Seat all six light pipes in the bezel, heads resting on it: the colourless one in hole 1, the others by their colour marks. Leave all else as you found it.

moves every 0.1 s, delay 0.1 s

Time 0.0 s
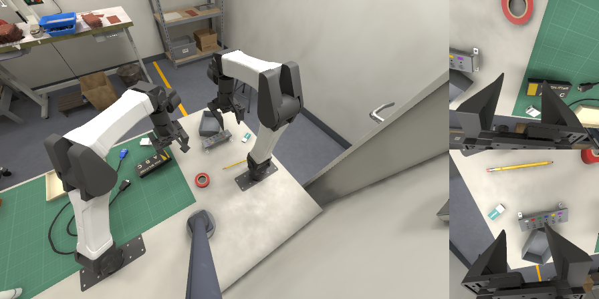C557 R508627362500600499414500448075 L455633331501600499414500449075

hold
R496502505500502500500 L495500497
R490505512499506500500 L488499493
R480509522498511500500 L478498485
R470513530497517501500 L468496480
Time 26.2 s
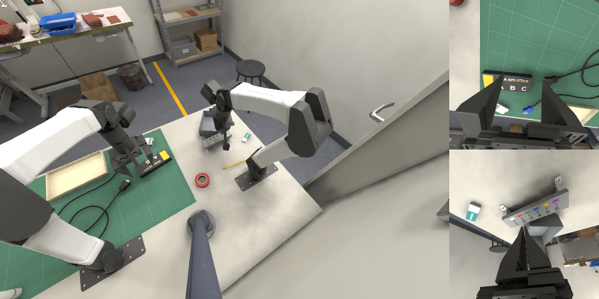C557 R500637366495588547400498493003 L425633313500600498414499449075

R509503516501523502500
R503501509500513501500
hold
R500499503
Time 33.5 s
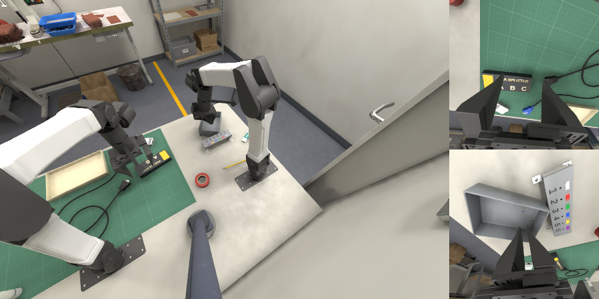C557 R483642381481598501539508408012 L425633313500600498414499449075

R500531498
R500534497499499499500
R501530498
R501523499
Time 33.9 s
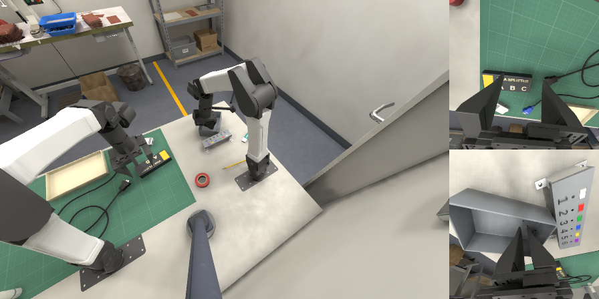C557 R483653381481598500540508409012 L425633313500600498414499449075

R501516499
hold
hold
R501506499499500499497
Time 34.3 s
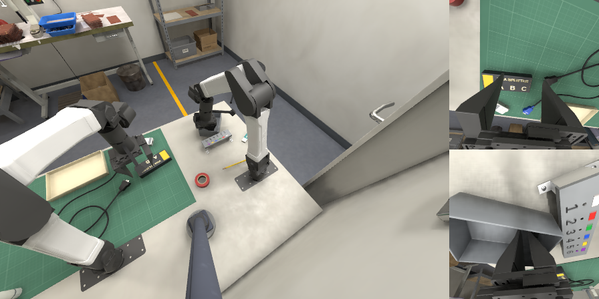C557 R482656381481598501540508409012 L425633313500600498414499449075

hold
R501506498499499499497
hold
hold
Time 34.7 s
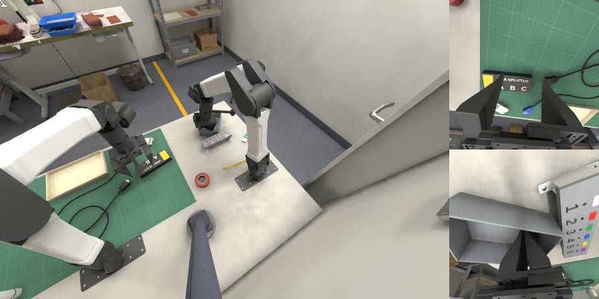C557 R482656381481598501540508409003 L425633313500600498414499449075

hold
R501490500500500500500
R500473501500500501500
R497457499501499502500
R492450496501499504500
R484457482500498509500
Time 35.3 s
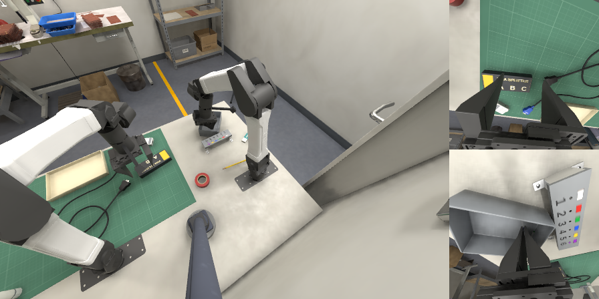C557 R483646380481598499540507409003 L425633313500600498414499449075

R475472464497495515500
R470485446493492519500
R471494439490491521500
R472499438488490520500
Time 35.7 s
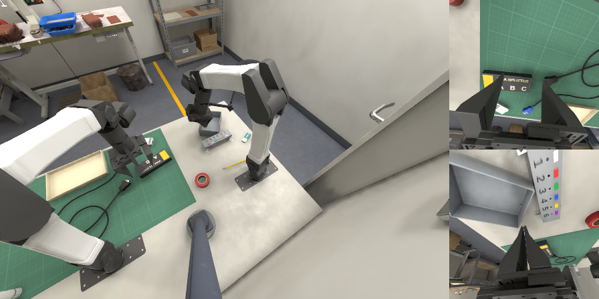C557 R473637365462592492545510411003 L425633313500600498414499449075

R475502445489490518500
R485514465492492512500
R495525484
R503527497498498502500
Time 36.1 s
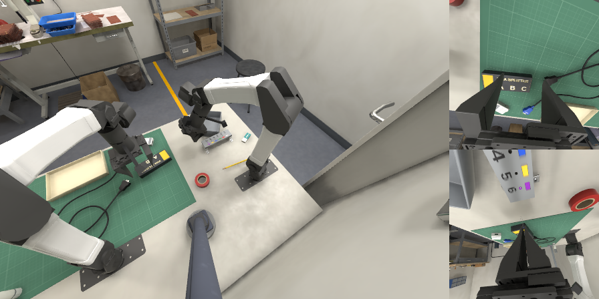C557 R465640348446581476553509415003 L425633313500600498414499449075

R507522503
R509512506501500499500
R509502506504500495500
R509498504506500488500
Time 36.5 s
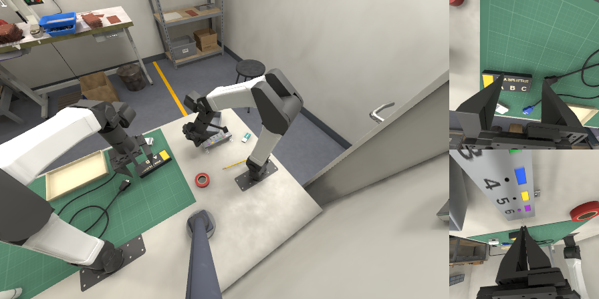C557 R467646349446581476553510416003 L425633313500600498414499449075

R508496503509501482496
R506496502513502477500
R507498503514502476500
R510500505513503478509
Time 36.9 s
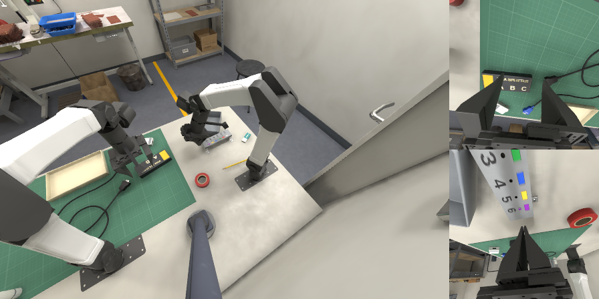C557 R468645350466593487555508417003 L425633313500600498414499449075

R511500505511503482500
R511500505
R506500503504501494500
hold
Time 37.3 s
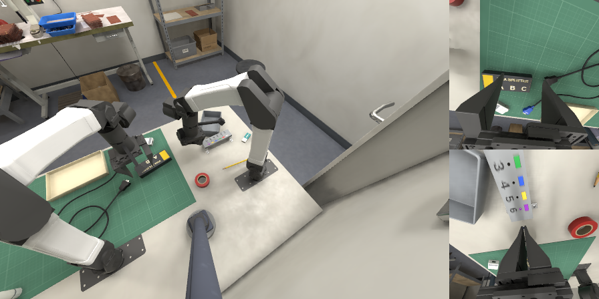C557 R471645350483598498554508416003 L425633313500600498414499449075

hold
R501500500500500499500
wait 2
R499498499500500499507
R497495498
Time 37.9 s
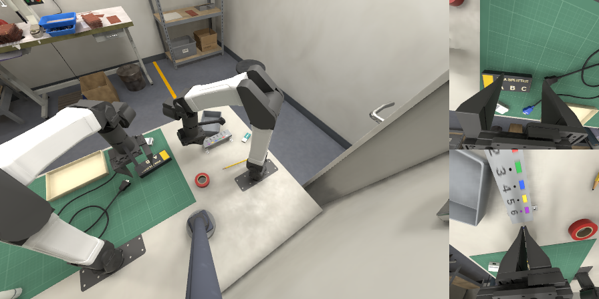C557 R471644351484599499555508417003 L425633313500600498414499449075

R495488498500500500500
R495482498500501502500
R500481502500504503500
R508483506499507504500
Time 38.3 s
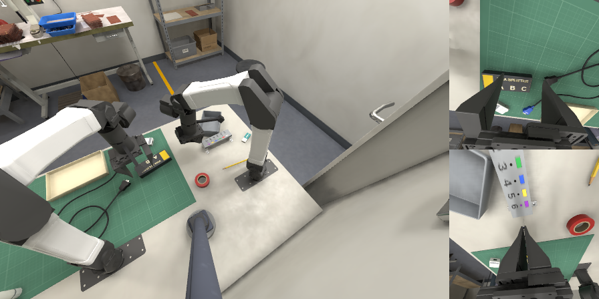C557 R470640351483598499553508416003 L425633313500600498414499449075

R517488512499513507500
R525495518499518510500
R531501520499520511500
R531503519498520510500
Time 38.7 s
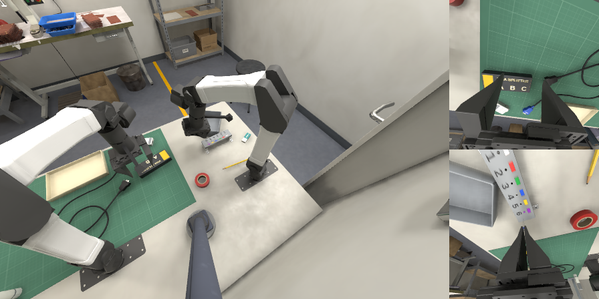C557 R479637357472596503533512407003 L425633313500600498414499449075

R524503515498518508500
R516503509498514505500
R509505504497510502500
R505505501497506500500
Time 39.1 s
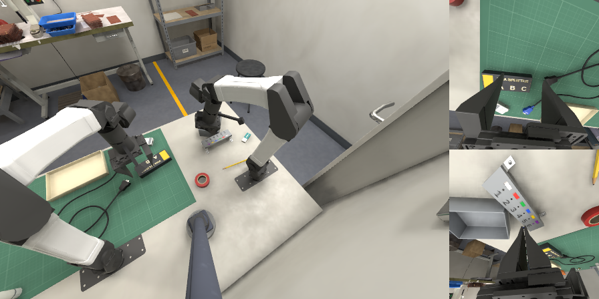C557 R487639362467594506514511402003 L425633313500600498414499449075

R502504500498504500500
hold
hold
hold
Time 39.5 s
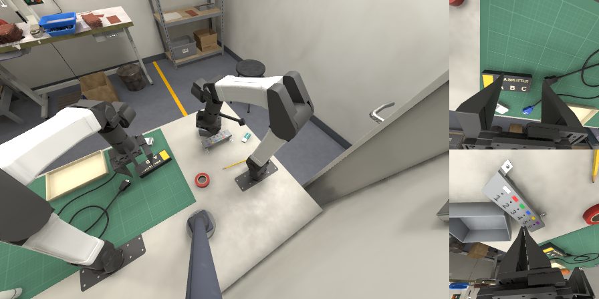C557 R487639362467594506511511401003 L425633313500600498414499449075

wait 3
R501503499498502500500
R502502499498504500500
R502502499498504500500
R501502498498503500500
R501502499
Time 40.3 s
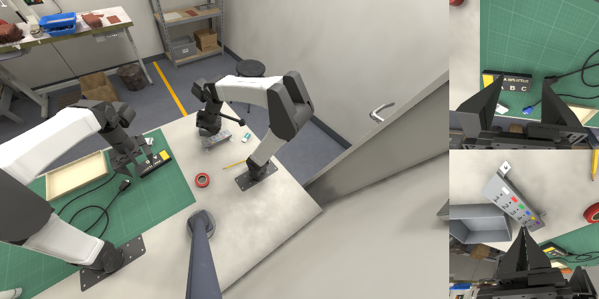C557 R487639362467594506508509401003 L425633313500600498414499449075

R501502499499502500500
hold
hold
hold
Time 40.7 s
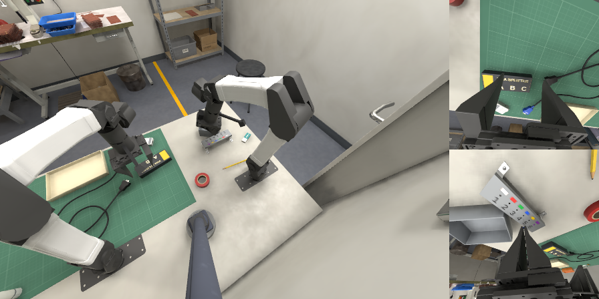C557 R487639361467594506507509401003 L425633313500600498414499449075

R501504499499500499500
R501507498498500498500
R502509498497500497500
R502509498497500497500
R502509498497500497500
R503508499497500497500
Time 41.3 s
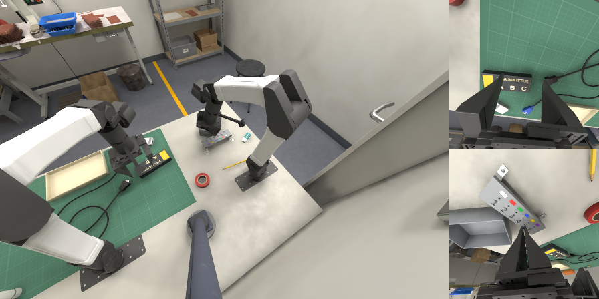C557 R487641361469595504507506400003 L425633313500600498414499449075

R502507498
hold
hold
R501502499501500500500
R500501498502500501500
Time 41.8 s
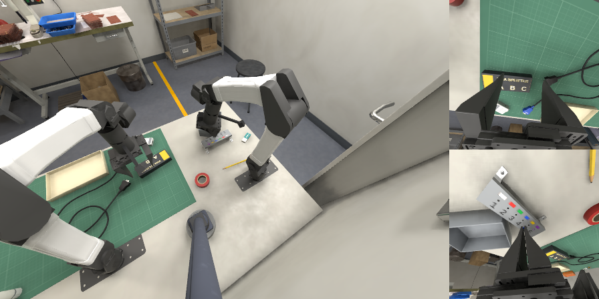C557 R487642361470595503507506400003 L425633313500600498414499449075

R500505499503500502500
R499510499
R500515499
R501515499500500499500
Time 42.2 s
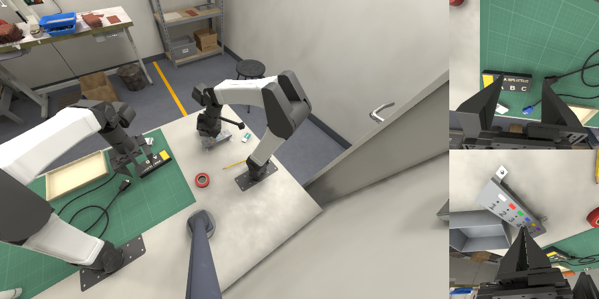C557 R487645361468595506507509401003 L425633313500600498414499449075

R502513499499500498500
R502509499
hold
hold
R502506499499500499510
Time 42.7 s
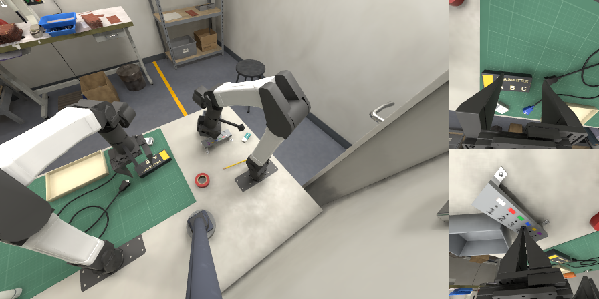C557 R487647361468595506507508401003 L425633313500600498414499449075

R502506499499500499509
R501507498499500498500
hold
hold
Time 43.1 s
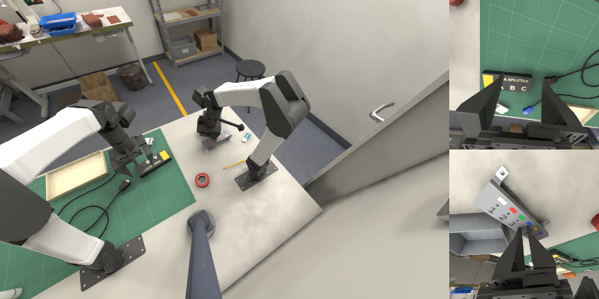C557 R487646361468595506507509401012 L425633313500600498414499449075

hold
R501499499500500500500
R499492502500501501500
R499488504499505500500
R498486507497511500504
R500489514493524501500
R502493521489536501500
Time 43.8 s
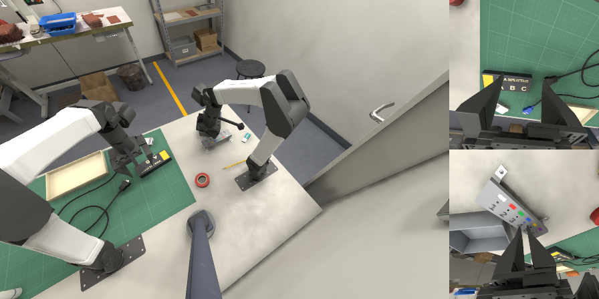C557 R487643363469595507497506400016 L425633313500600498414499449075

R503497525486545501500
R503499525485551501500
R504499526484555502500
R503499526484556502500
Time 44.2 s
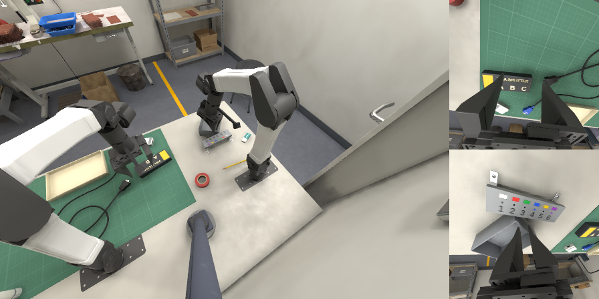C557 R488642373472596509440489421016 L425633313500600498414499449075

R503499527485555502500
R502498526485554502500
R505498527486556502500
R506499527486556502500
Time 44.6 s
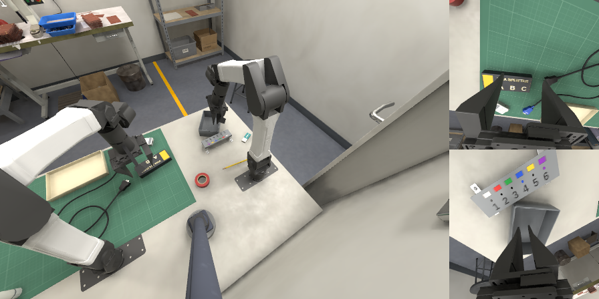C557 R490641383476596510404477487016 L425633313500600498414499449075

R506499527486555503500
R505498528487556503500
R504498527487555503500
R503498525488555503500
